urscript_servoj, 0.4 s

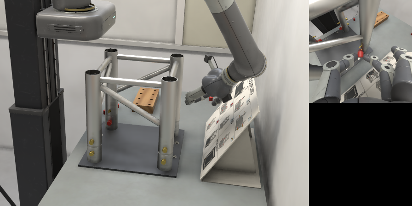R joints 24 67 15 85 -21 87 -88, 478 -16 199, -58 45 -68, 66 75 -7, 13, tips 0 -19 176, 30 95 176, 0 17 178, -30 95 175. Torso joints 979. Base. Camera 512 -1360 775, -12 91 -41, 99 14 4
servoj([0.4223, 1.1638, 0.2584, 1.4862, -0.3591, 1.5135, -1.5408])
rq_move(233)
set_thumb([0.000, -0.019, 0.176])
set_index([0.030, 0.095, 0.176])
set_middle([0.000, 0.017, 0.178])
set_ring([-0.030, 0.095, 0.175])
set_torso([0.979])
set_base([0.000, 0.000, 0.0000])

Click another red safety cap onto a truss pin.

servoj([0.4429, 1.2688, 0.1778, 1.3772, -0.3897, 1.6927, -1.4865])
rq_move(254)
set_thumb([0.000, -0.013, 0.174])
set_middle([0.000, 0.008, 0.175])
